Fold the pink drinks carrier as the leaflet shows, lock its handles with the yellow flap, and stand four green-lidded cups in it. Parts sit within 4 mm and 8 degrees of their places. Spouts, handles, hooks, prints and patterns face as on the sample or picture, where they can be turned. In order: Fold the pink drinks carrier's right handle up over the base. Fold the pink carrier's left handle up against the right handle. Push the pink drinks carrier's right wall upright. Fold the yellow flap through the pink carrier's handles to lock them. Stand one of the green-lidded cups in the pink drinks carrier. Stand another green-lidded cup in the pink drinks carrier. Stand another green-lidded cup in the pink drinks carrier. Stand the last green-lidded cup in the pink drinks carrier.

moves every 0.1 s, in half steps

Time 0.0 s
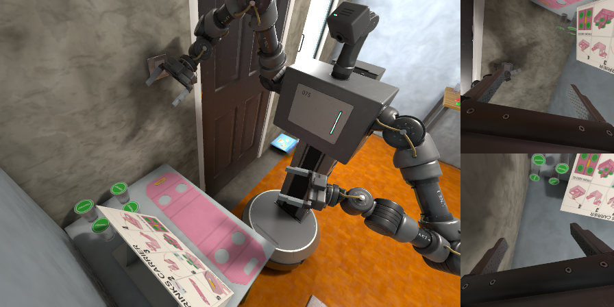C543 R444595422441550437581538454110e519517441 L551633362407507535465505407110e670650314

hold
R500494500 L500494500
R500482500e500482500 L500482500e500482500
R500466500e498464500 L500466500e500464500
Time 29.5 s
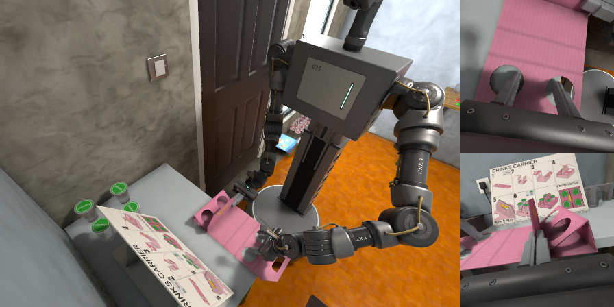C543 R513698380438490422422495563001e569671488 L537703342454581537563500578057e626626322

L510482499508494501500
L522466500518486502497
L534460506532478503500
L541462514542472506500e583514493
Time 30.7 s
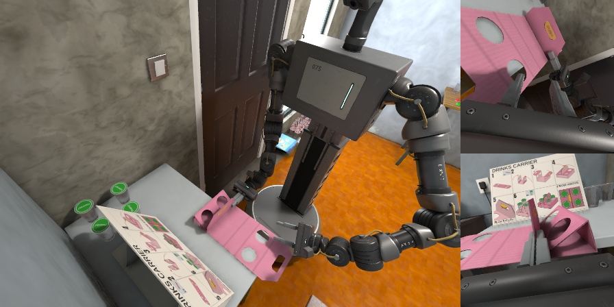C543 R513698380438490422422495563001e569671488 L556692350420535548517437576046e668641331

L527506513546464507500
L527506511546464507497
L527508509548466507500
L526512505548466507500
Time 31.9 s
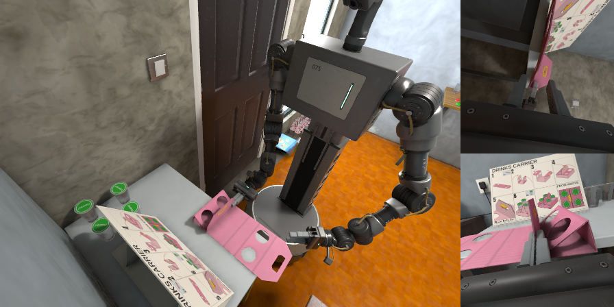C543 R513698380438490422422495563001e569671488 L571705349400500498500400500035e686661372

hold
L498500500500500500500
L494500497500500500497
L477500490
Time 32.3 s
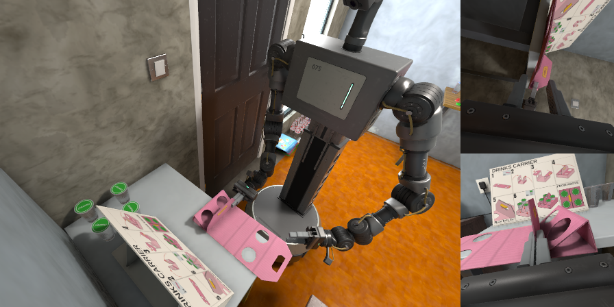C543 R513698380438490422422495563001e569671488 L570705349400500498500400500035e685661373

L458500479
L446502474500500500495
L446500476500500500491
L460500482
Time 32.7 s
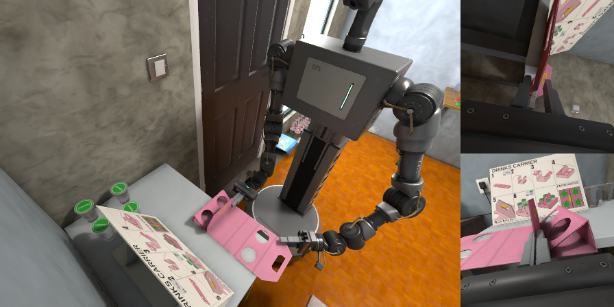C543 R513698380438490422422495563001e569671488 L560704344400499498501400500023e676663369

L477500490500500498478
L490502495
hold
hold
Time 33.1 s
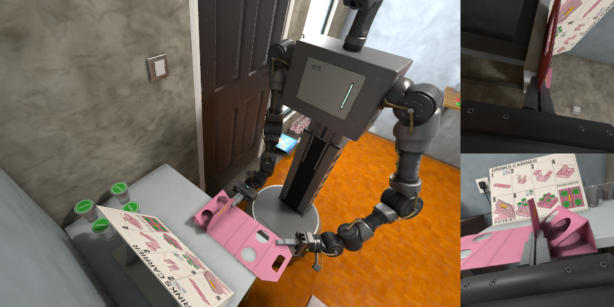C543 R512698380438491422422495563001e569671488 L558705343400499498501400500001e674663368

L498500498500500498500
L498494498497500494500
R500510502 L498484500491500487500e524486484
L496470502484500476500
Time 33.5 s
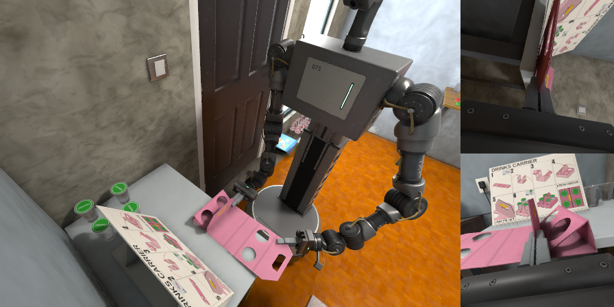C543 R512698380438491422422495563001e569671488 L558702343400506498494400506001e676662367

L494456503477500467500
L489446507472500463500
L483442510470500461500
L478442516470500461500
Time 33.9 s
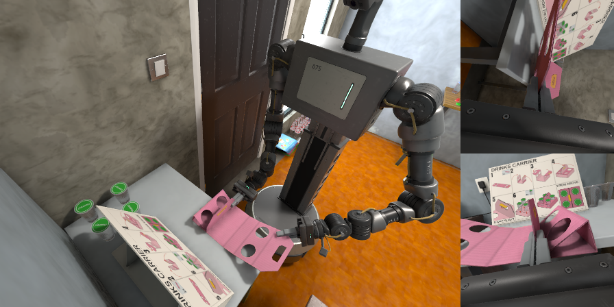C543 R512698380437491422423495563001e569671488 L556690345405532494468409527001e682657361

L474444519472500463500
L467446525475500467500
L459448530477500469500
L450454537479500472500
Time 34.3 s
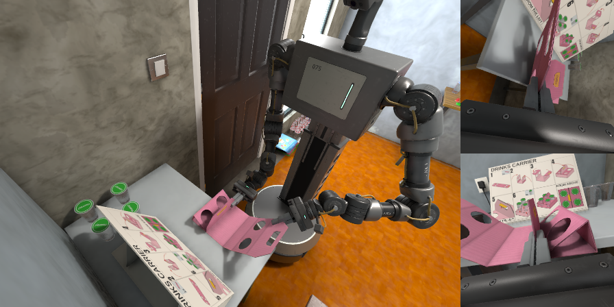C543 R512698380437491423423495563001e569671488 L550680349414549486450424541001e675657356

L443460544481500472500
L439472548482500476500
L439486546486500480500e398518517
L439496544492500485500e408512514
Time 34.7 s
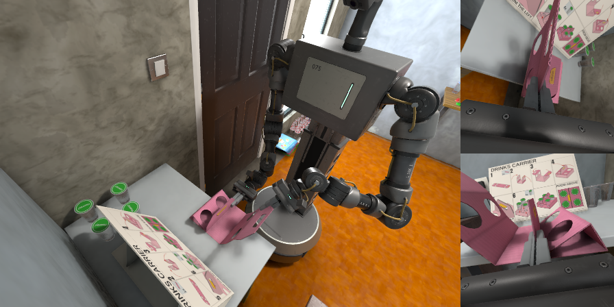C543 R512698380437491423423495563001e569671488 L538671360424561478438441552001e654661357

L441506542493500487500e419502503
L443518542495500489500e423488488
L443528540497500490500e422478476
L446540536497500492500e428478480
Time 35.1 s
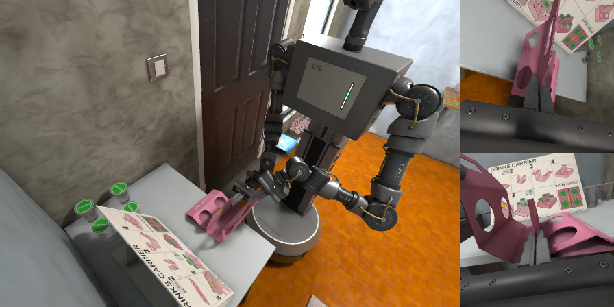C543 R512698380437492423423495563001e569671488 L527673368428565475434448554001e637658352

L452538533497500492500e438486499
L463534526497500494500e451492509
L472530521498500496500e465498512
R504512500502500498500 L480526514500500496500e478504514
